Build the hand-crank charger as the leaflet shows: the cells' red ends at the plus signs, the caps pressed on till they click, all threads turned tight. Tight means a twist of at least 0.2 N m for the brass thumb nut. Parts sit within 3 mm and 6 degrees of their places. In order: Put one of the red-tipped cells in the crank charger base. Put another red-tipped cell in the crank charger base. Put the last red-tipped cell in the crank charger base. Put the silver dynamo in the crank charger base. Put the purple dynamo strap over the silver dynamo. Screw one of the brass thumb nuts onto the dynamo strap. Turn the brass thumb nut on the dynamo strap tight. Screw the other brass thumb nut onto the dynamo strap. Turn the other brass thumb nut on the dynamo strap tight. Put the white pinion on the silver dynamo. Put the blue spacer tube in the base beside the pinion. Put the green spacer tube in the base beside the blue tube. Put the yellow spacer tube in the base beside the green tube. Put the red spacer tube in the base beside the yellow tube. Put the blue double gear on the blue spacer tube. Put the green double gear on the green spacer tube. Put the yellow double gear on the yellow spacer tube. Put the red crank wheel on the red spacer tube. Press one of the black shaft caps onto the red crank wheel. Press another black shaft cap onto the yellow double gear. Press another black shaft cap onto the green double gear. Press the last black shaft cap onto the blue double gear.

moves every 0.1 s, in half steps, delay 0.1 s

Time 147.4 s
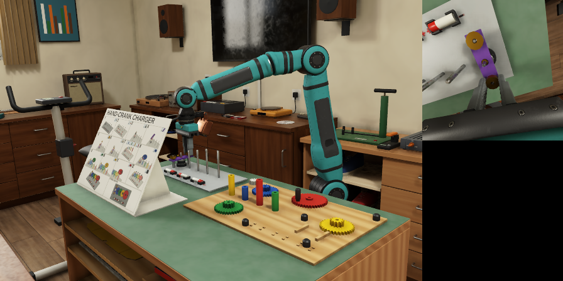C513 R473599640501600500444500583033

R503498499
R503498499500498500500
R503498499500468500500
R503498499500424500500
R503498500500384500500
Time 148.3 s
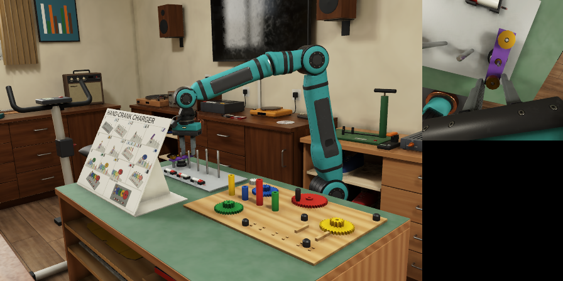C513 R473600640501600501401501515033

R502496500498358500500
R502498500500358500500
R502498501500358500500
R504498500500358500500
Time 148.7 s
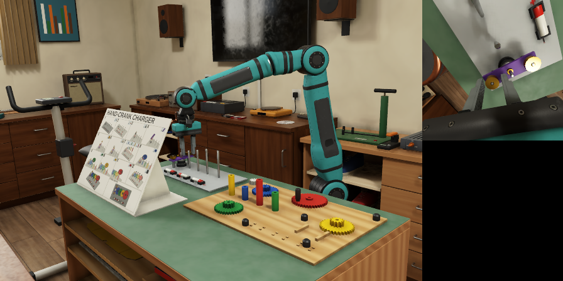C513 R473599640501600500421501439033

R503496500499358499500
R503496500497358500500
R502496499498356501500
R502498500498356500500
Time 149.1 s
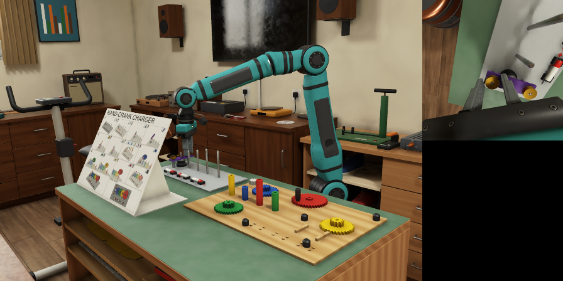C513 R473599640501600500489500401033

R504498500498356500500
R502498500498358500500
R502498501498358499500
R503496499500358500500
